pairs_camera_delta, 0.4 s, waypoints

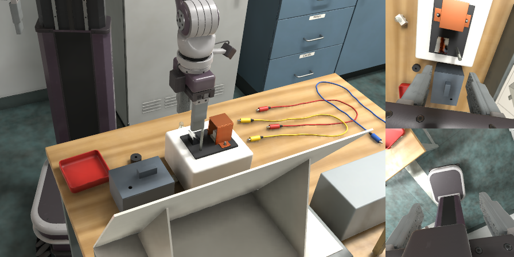R -441 -228 983, -7 76 65, -99 0 -10, 94. L -5 -28 939, -6 77 63, 45 59 -67, 56. Camera 777, 7 -76 -64

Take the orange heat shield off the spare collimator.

R: position x=+0 y=+0 z=+0 rotation rx=+0.0 ry=+0.0 rz=+0.0 | L: position x=+69 y=-15 z=+47 rotation rx=+0.5 ry=+0.0 rz=-0.1
